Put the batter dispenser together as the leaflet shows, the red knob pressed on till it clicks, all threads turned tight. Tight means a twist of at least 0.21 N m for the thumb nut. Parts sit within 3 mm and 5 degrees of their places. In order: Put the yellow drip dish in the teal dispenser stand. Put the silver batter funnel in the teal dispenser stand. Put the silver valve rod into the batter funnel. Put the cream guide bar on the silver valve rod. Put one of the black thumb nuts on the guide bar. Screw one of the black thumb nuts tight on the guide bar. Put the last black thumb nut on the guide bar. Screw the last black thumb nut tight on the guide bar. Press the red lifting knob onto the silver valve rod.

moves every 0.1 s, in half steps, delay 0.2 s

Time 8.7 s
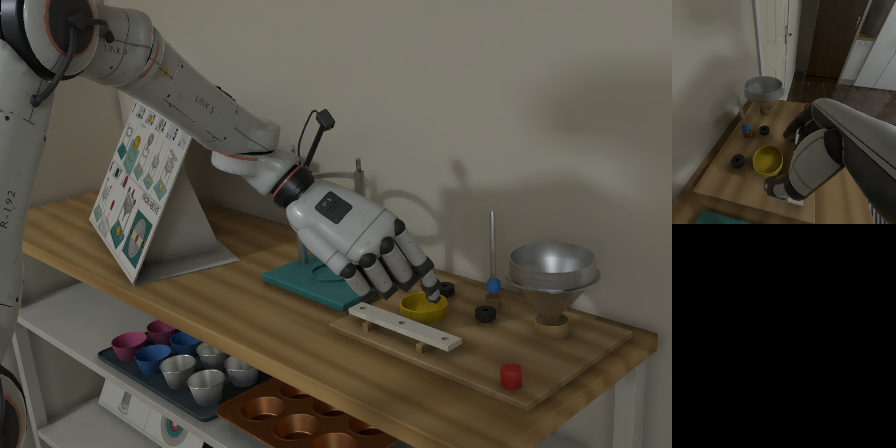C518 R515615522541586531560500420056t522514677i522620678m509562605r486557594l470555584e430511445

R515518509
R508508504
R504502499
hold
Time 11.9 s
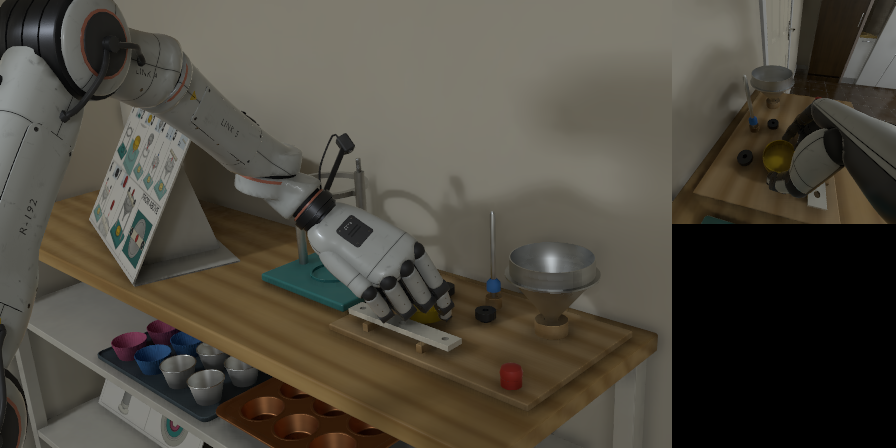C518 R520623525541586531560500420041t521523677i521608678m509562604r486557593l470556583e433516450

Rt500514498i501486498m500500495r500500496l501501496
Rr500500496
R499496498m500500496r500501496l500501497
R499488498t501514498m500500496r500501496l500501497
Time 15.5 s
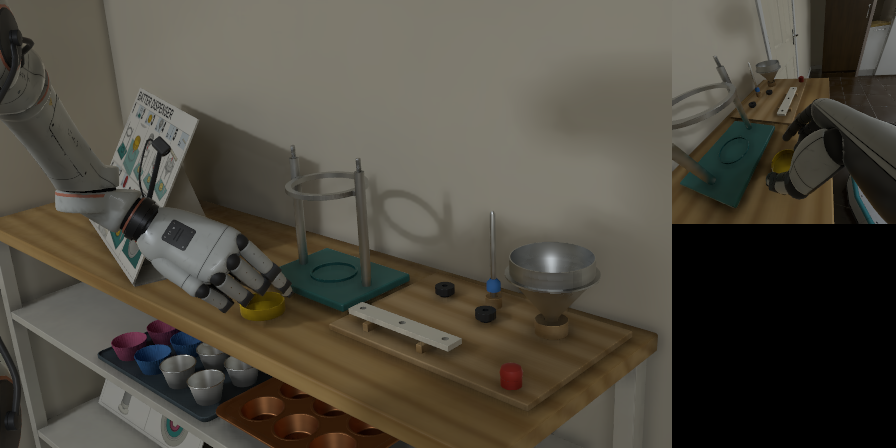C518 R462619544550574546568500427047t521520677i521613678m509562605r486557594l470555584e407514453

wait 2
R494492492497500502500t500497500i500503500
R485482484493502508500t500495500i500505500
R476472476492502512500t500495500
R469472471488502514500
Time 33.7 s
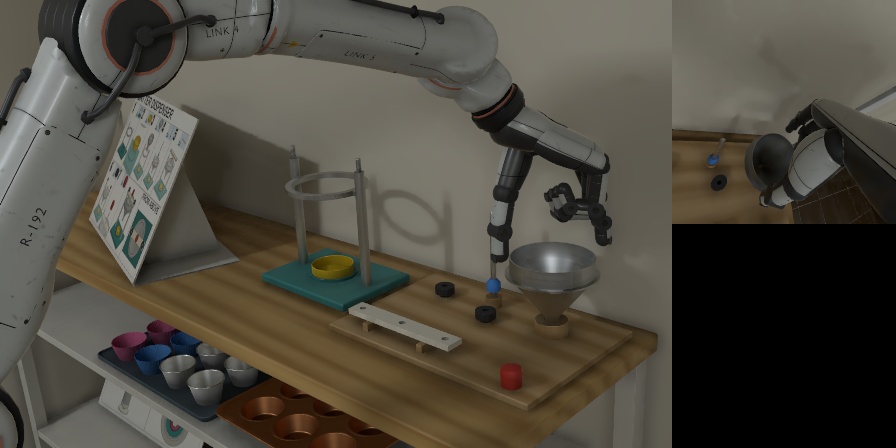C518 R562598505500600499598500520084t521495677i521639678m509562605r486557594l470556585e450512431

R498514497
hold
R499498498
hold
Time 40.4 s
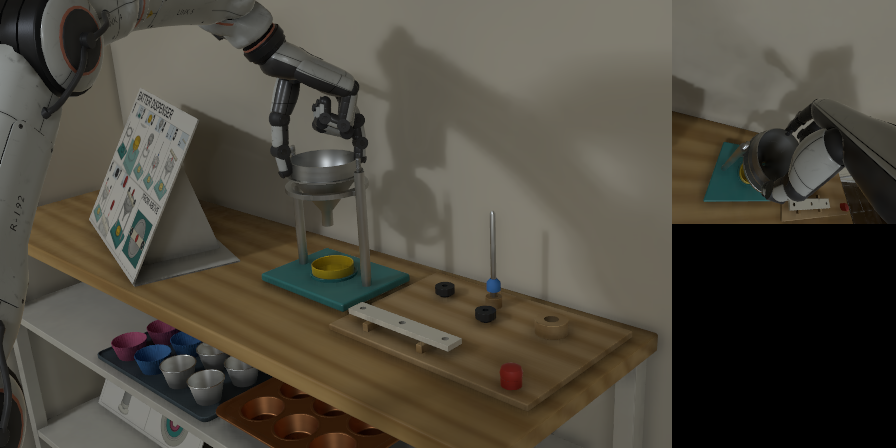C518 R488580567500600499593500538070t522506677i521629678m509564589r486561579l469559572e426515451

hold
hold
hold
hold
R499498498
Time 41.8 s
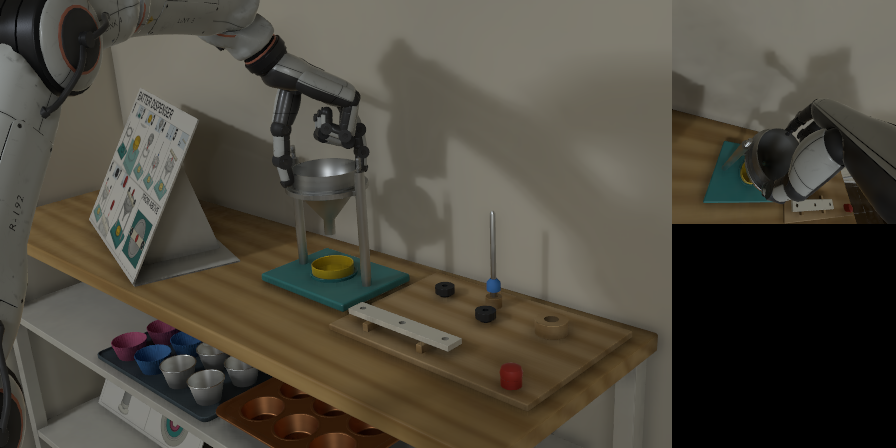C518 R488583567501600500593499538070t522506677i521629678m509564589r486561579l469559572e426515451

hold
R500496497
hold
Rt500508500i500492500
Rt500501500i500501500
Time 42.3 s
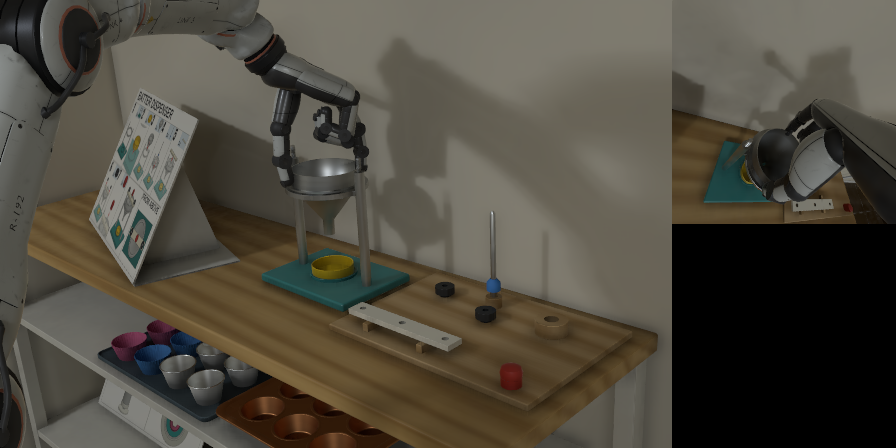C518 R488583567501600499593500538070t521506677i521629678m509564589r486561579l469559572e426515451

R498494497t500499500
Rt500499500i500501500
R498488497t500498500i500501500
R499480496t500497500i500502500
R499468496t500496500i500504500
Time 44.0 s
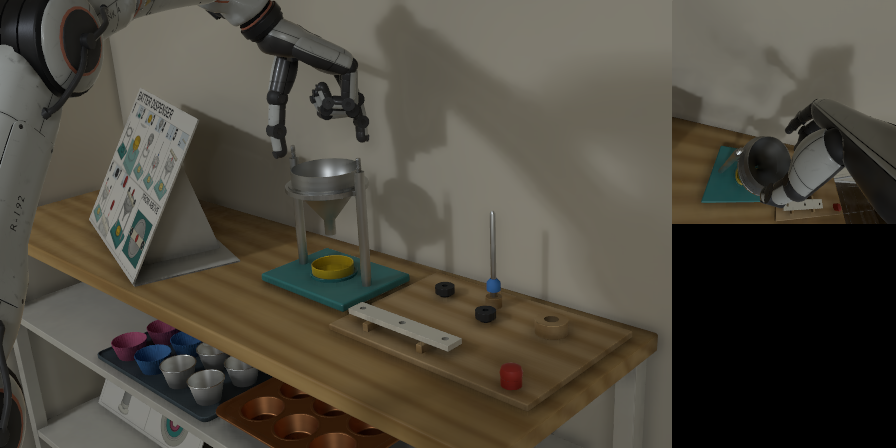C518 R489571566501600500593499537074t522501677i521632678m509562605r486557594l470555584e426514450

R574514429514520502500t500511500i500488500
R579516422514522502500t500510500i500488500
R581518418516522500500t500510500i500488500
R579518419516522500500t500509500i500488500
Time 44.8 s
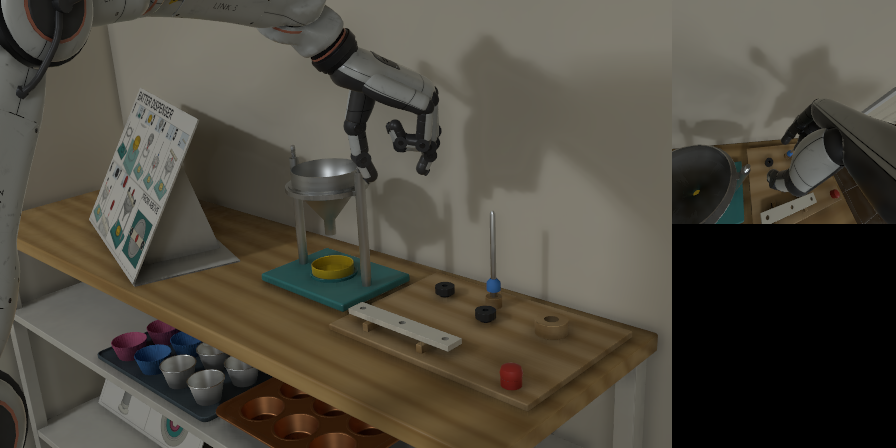C518 R520579538501598519600498510031t522529677i521600678m509562605r486557594l470555585e431504431

R573534427514522499500t500511500i501494500
R565544433513520500500t500511500i500496500
R553546445510516500500t500502499i500495499l500500499
R539542459507512499500t499500500i500499500l501500500
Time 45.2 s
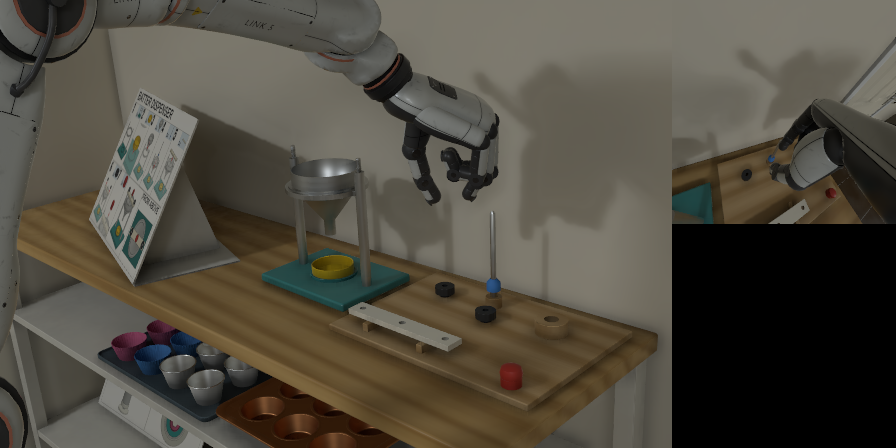C518 R537585523503595530600499494011t522542677i522587678m509562605r486557594l470555585e434503426

R523530474504508499500t499500500i500500499
R509516485t500507499i500495498m500500499r500500498l500500499
R502504493t500502500i499501500m499500500r499500500l500501500
R500500497t501502499i500500501
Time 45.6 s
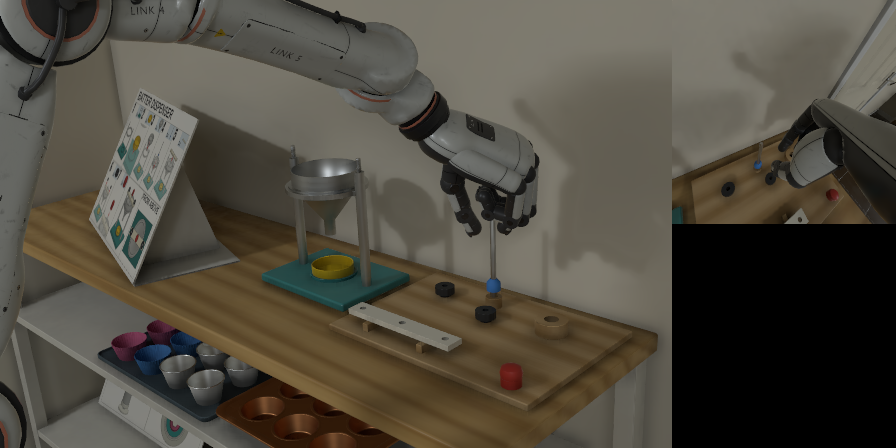C518 R545594516505594534599500486007t521545676i522584678m509562605r486557594l470555584e436504425

Rt501506499i501495499m500500497r500500498l500500498
Rt500500501i500502500m500500501r501500500l500499500
Rm500500501r500500501
Rm500500502l501500502
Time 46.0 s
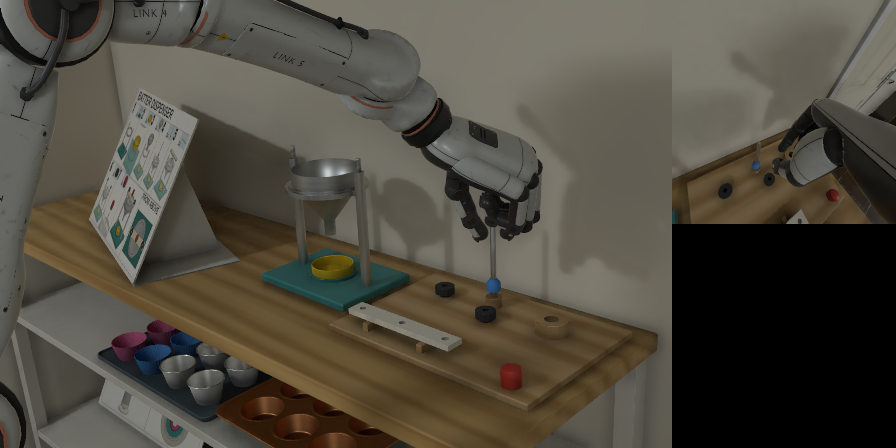C518 R545594516505594534599500486000t522551675i523580677m509562603r486557592l470556583e437504425

Rt500499500
hold
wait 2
R500502503
R502508512
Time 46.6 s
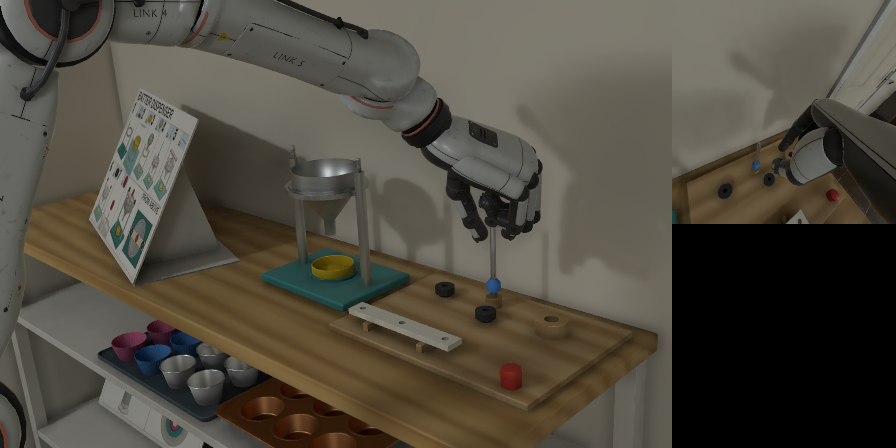C518 R545594516505594534599499486005t521547677i523585678m509562606r486557594l470555585e437504425

R504518525
R505522535500500503500
R503522536
R504514530
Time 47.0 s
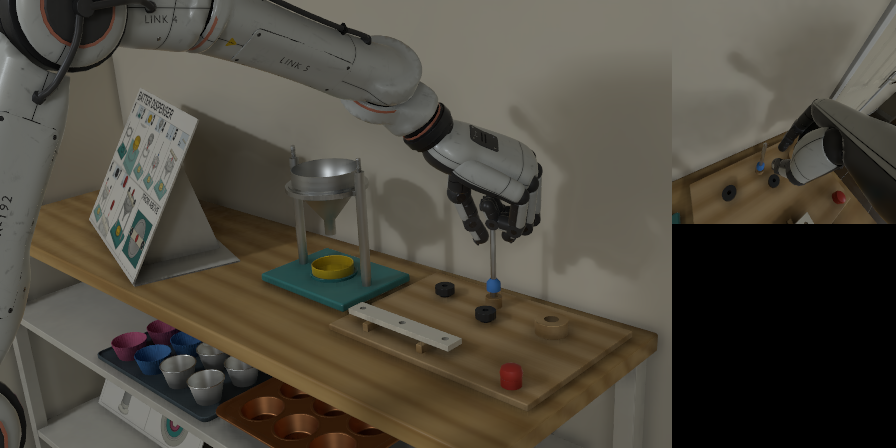C518 R546598521504594533599500486005t521547677i523585678m509562606r486557594l470555585e440507430

R503508520
R502502512
R499500506
hold
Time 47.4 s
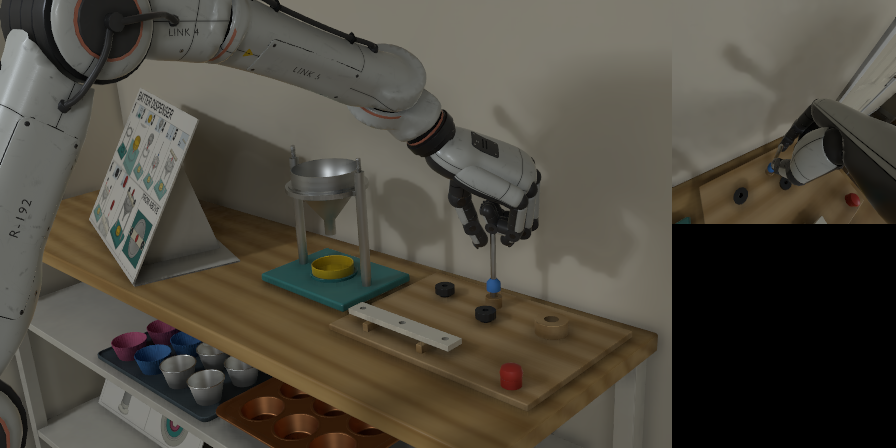C518 R547601526504594533599501486005t521547677i523585678m509562606r486557594l470555585e442510434

hold
hold
Rt500505500i500497501
hold
Rt500505500i500495500
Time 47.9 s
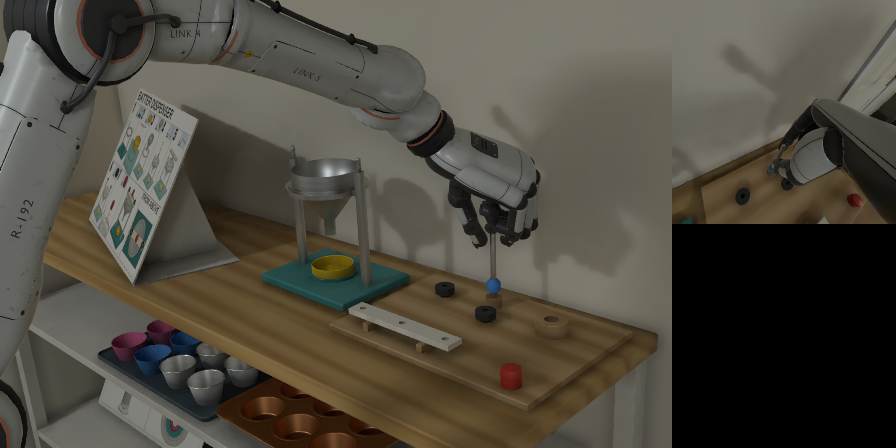C518 R547601527504594534599501486004t521548677i522585678m509562606r486557594l470555585e442510434

Rt500505500i501493500
Rt500504500i501494500
Rt500501499i501497499
Rt500505498i500495497m500500498r500500498l500500498
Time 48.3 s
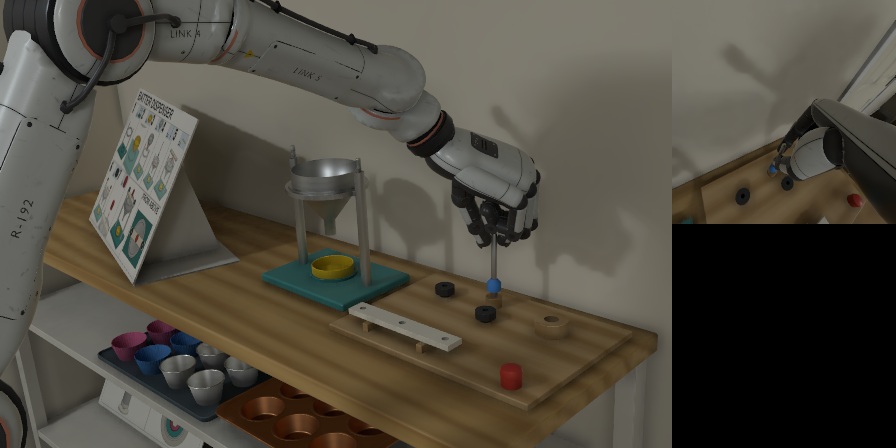C518 R547601527504594534599501486000t522553677i523579679m509562606r486557594l470555585e442510434

Rt501508497i501493497m500499495r500500496l501500496
Rr500500496
Rm500500495r500500496l501501496
Rm500500495r500500496l501501496
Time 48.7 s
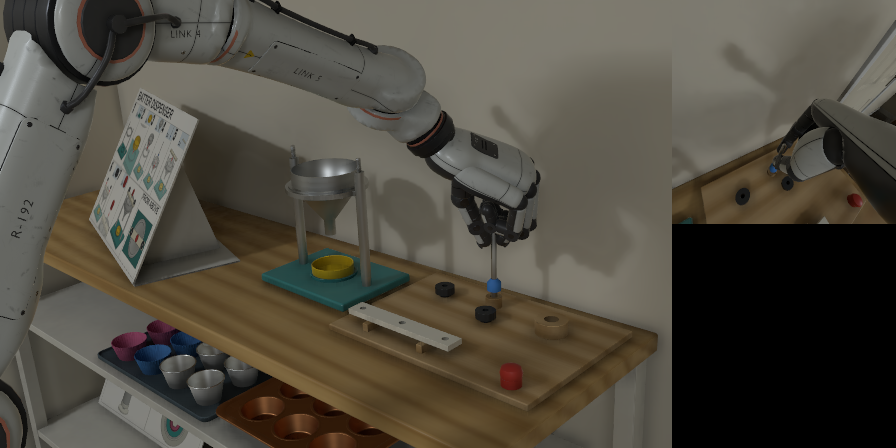C518 R547601527504594534599501486000t522554676i523579678m509561601r486557591l470555581e442510434

Rr500501496
Rm500500496r500501496l500501497
R499490496m500500496r500501496l500501497
R498480497
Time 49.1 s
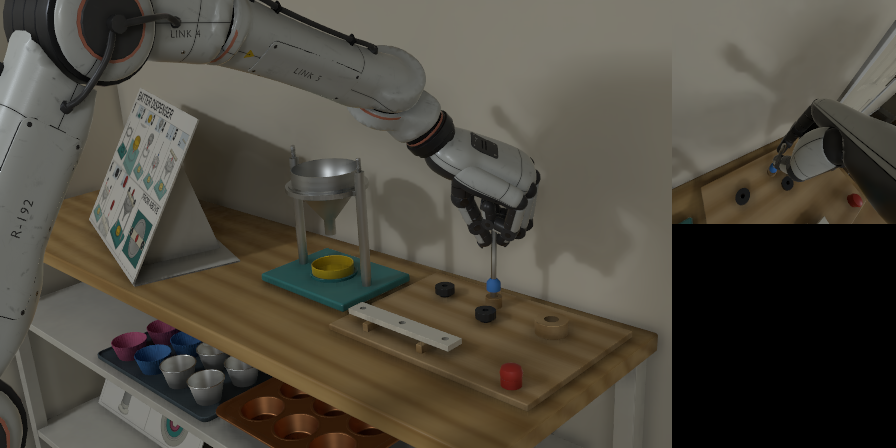C518 R547601527504594534599501486000t522554676i523579678m509561597r486557586l470557578e442510434

R498462497m500500496r500501496l500501497
R496446498
R487432500m500501497r499502498l500501498
R470430504
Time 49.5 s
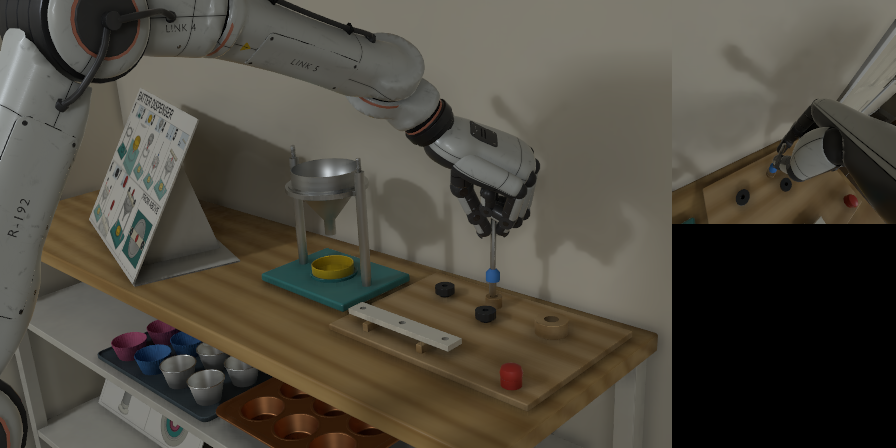C518 R547596527504594534599501486000t522554676i523579678m509562592r486558581l469558574e441509433

R448430508m500502498r499502499l500501499
R429432510
R417434512
R414434514
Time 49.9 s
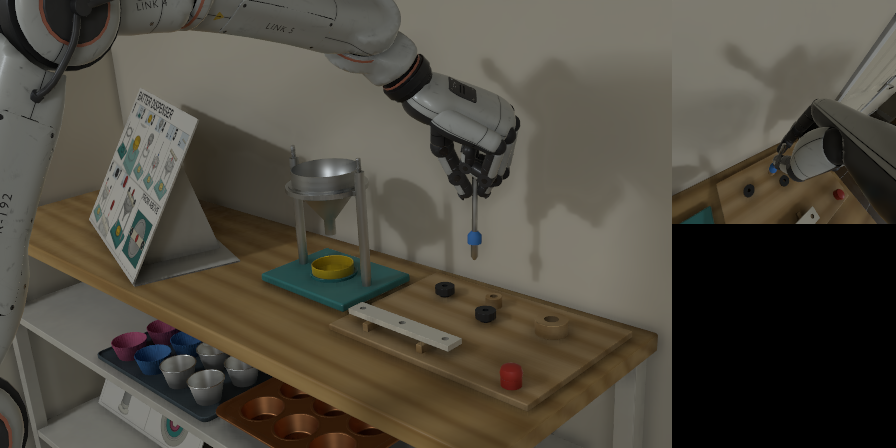C518 R539581528505594534599500486000t522554676i523579678m509564589r485560580l469559572e436506430

R413436516
R414436514
R412434514
R413434513
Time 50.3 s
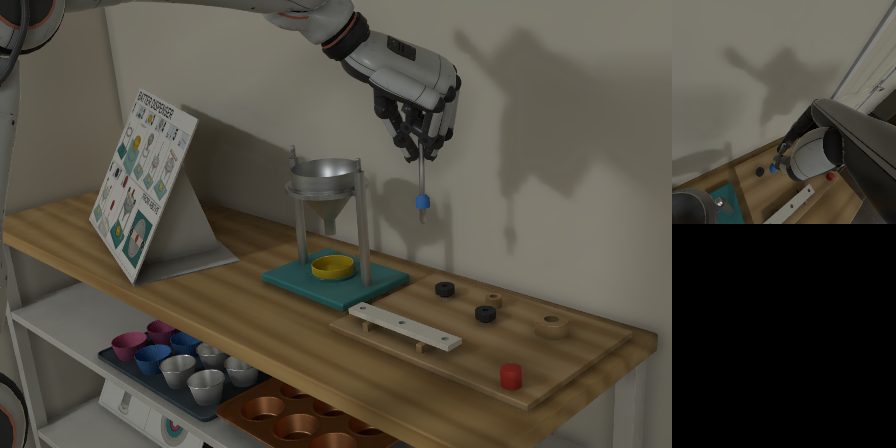C518 R518566533505594534599500485000t522554676i523579678m509564589r485561580l469560572e425501424

R418440519498498501500
R424448532
R436460551
R452480571
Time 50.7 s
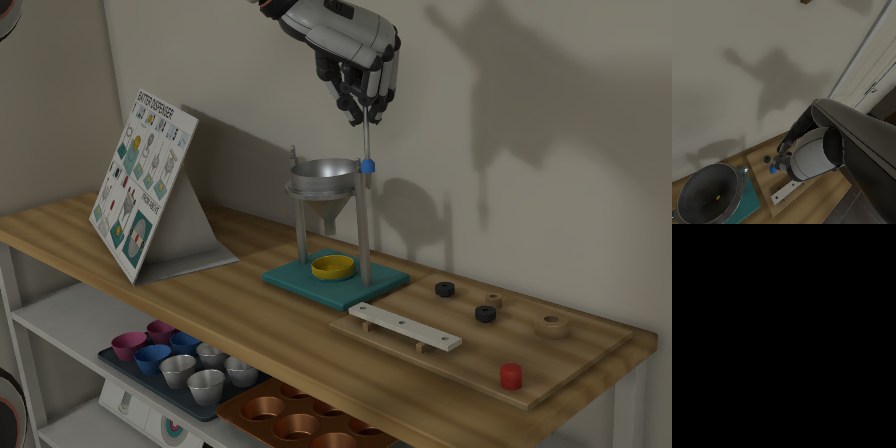C518 R503554536506594534599499486000t522554676i523579678m509564589r485561580l469560572e420499421

R464494587
R469500593
R474500580
R479502560
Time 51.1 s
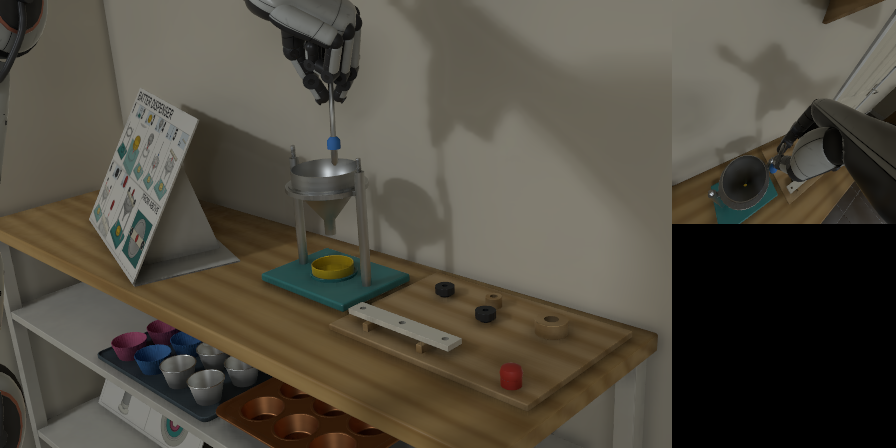C518 R492550555505594532599500486000t522554676i523579678m509564589r485561580l469560572e422505437

R486502537
R492500516
R495498507
hold
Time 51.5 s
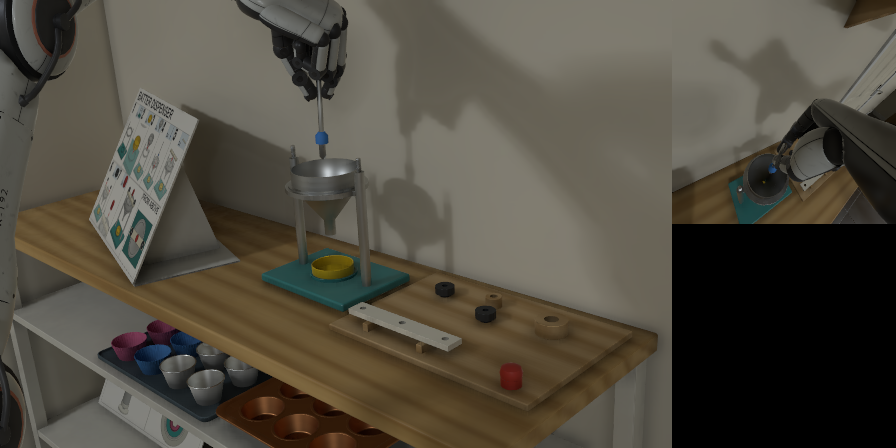C518 R489551565505594532599500486000t522554676i523579678m509564589r485561580l469560572e423510446

R499498498502498499500
hold
hold
hold
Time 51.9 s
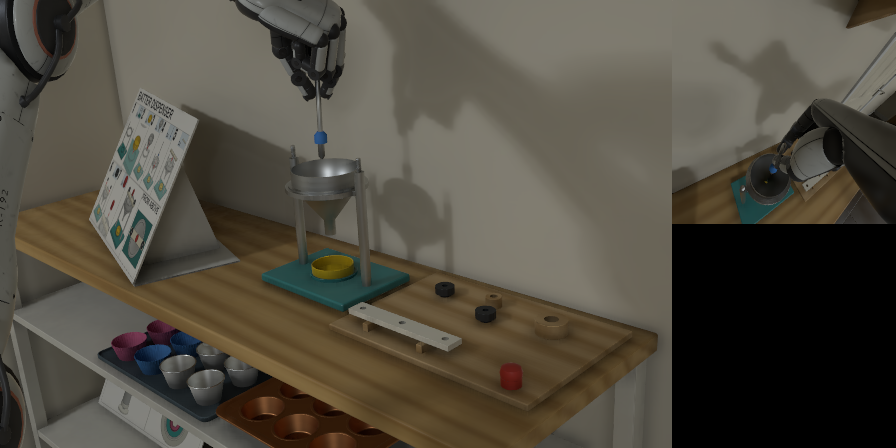C518 R488551566505594533599499487000t522554676i523579678m509564589r485561580l469560572e423510446

hold
hold
R498508497499500498500
R499524498
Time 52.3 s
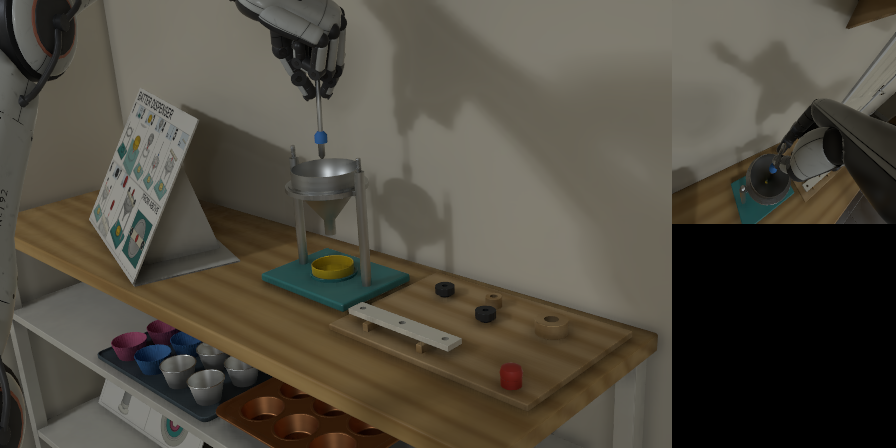C518 R488551566505594533599500487000t522554676i523579678m509564589r485561580l469560572e423510446

R500546500498500497500
R500564500498500497500
R500572500
R500572497500502497500
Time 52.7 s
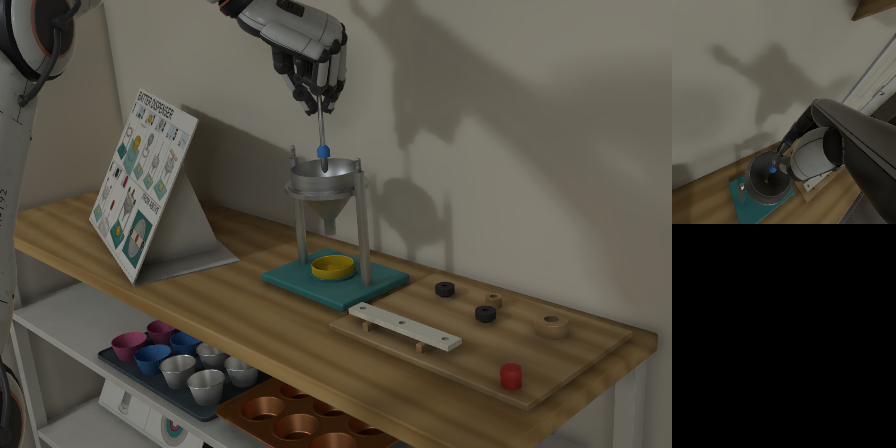C518 R488561566506595531599497487000t522554676i523579678m509564589r485561580l469560572e422510446

R499562496
R498550497
R500528497
R500514497
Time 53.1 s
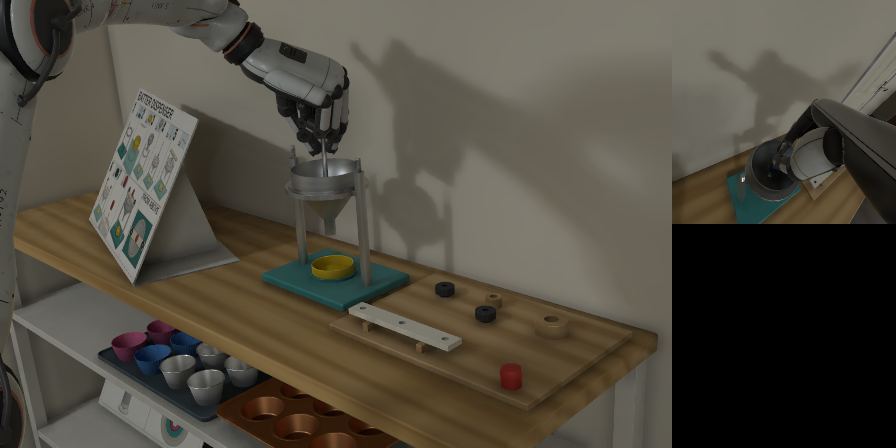C518 R489574566508595531599496486000t522554676i523579678m509564589r485561580l469560572e422510446

hold
hold
hold
hold
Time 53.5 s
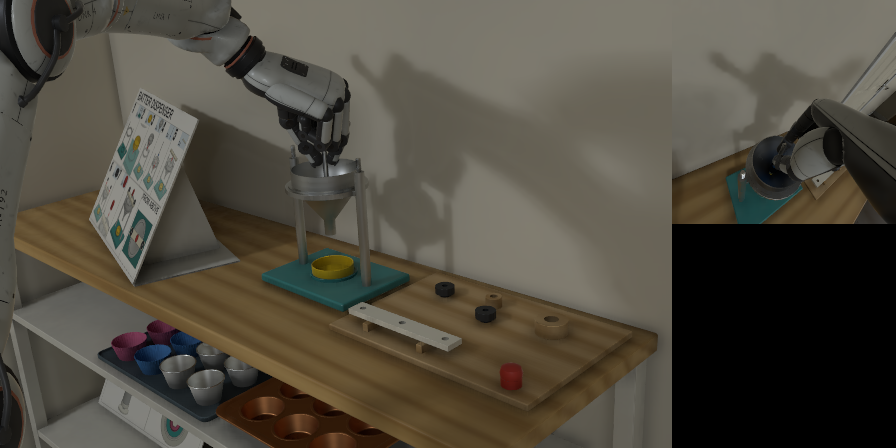C518 R489577566508595531599496486000t522554676i523579678m509564589r485561580l469560572e422510446

R498498497
R498502497
R499506498501498502500
R500508497t502507498r500501499
R500508497
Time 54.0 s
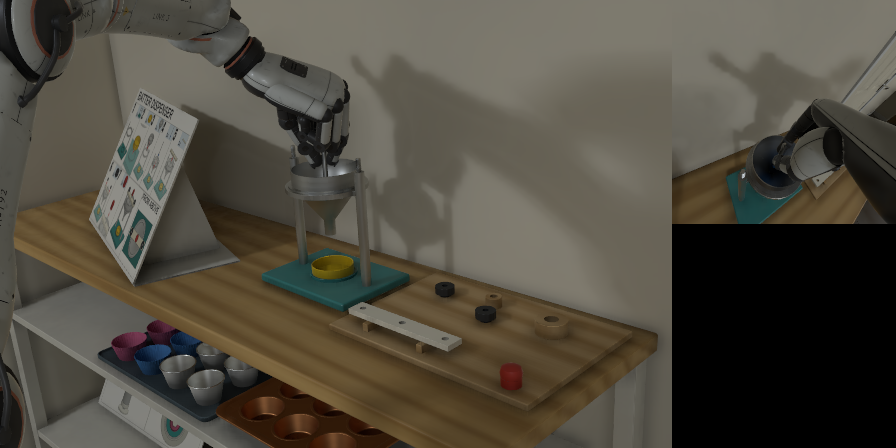C518 R488578566507595531599497487000t522554676i523579678m509564589r485561580l469560572e422510446

R498508497
R498510497
R499510496
R500508497
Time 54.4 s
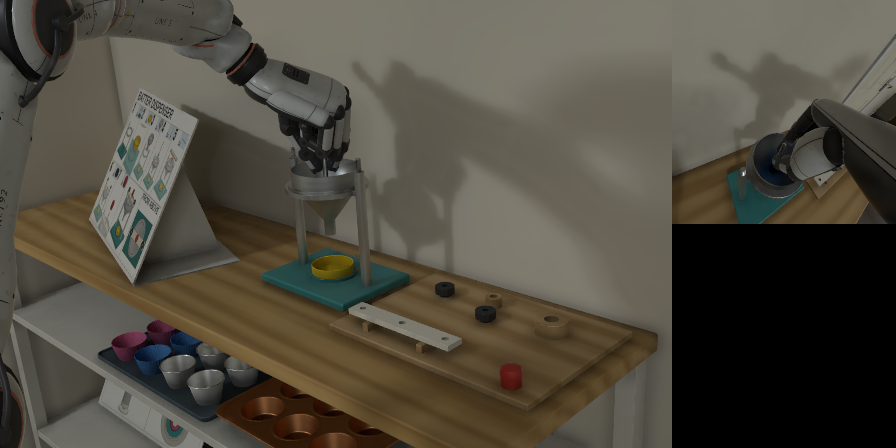C518 R488581566507595532599497487000t522554676i523579678m509564589r486561579l469560572e422510446

R499496496
R498496497
R499498498
hold
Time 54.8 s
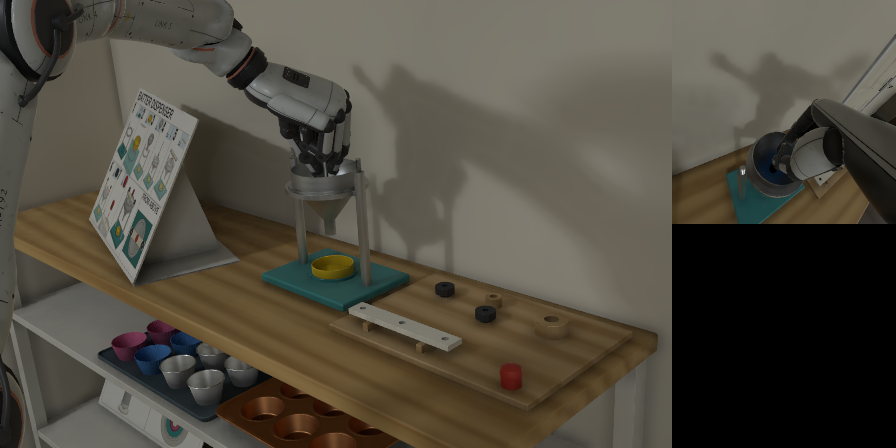C518 R488581566507595532599497487000t523554676i523579678m509564589r486561579l469560572e422510446

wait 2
Rt501506499i501494498
R500496497t500502499i500497499
Rt500499500i500501500
R499494496
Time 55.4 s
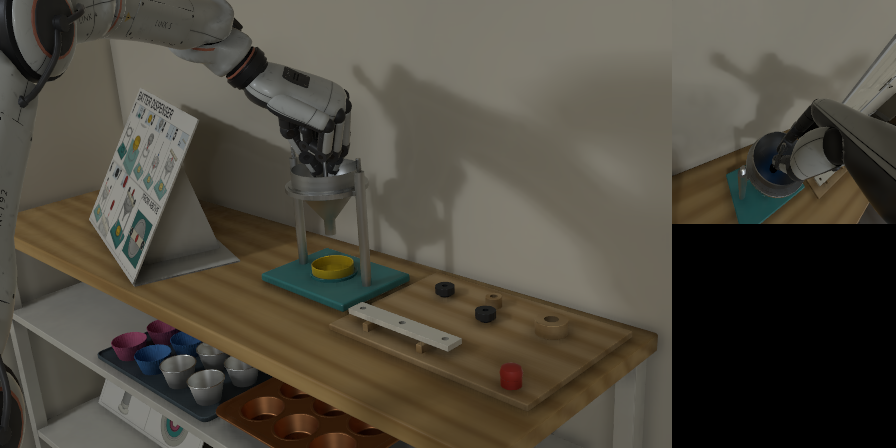C518 R489581566507595532599497487000t523554677i523579678m509564589r486561579l469560572e422510446

R498488494t500499500i500502500
R497478492t500498500i499502500
R496466488t500495500i499505500m500500501r500500501l500500501
R495456484t500490500i499510500m500501505r500499502l500499502
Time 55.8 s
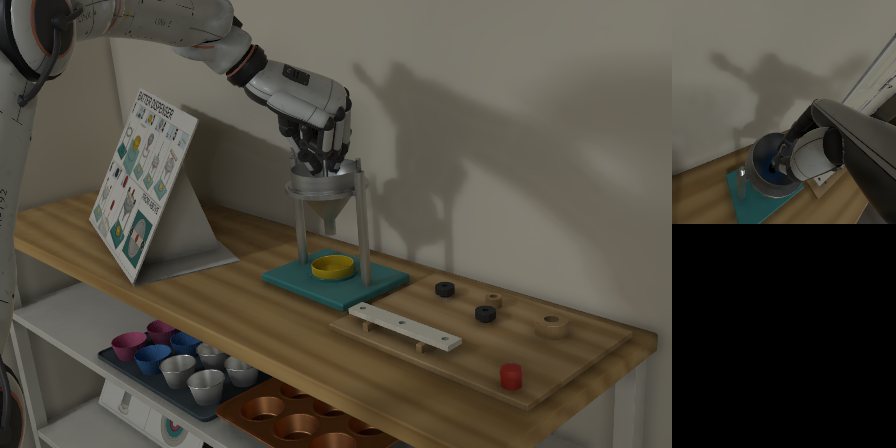C518 R488580566507595532599497487000t522552677i523580678m509564589r486561579l469560572e422510446

R495450481t500486500i499515500m500498509r500497508l501497507
R495452481t499487500i499514500m500498511r500498505l502495507
R498464484r500498509l501498507
R500478490r500499507
